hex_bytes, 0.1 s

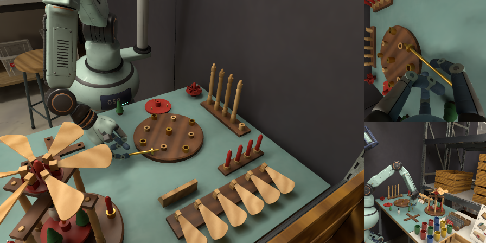R -152 587 592, 64 77 7, -76 64 -10, 31, tips 0 29 103, 18 11 147, -18 10 147. Base. Camera 1432, 2 62 78, 100 -4 0

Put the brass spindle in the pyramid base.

807828835800800800C94800800800800800800800800800800800800
